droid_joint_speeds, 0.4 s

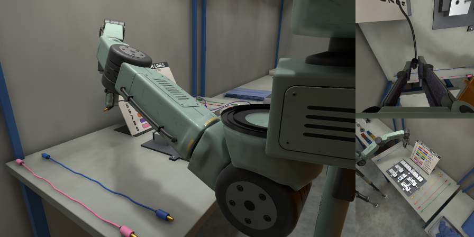R joints 14 115 97 38 78 115 57, 770 -317 175, 1 23 -97, -95 30 6, 15. Torso joints 605. Base. Camera 219 313 362, 39 -87 -31, -91 -41 -2

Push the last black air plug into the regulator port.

[-0.56, 0.09, -0.58, 1.15, -0.55, -0.60, -1.82, 1.00, 0.000, 0.000, 0.000, 0.000]
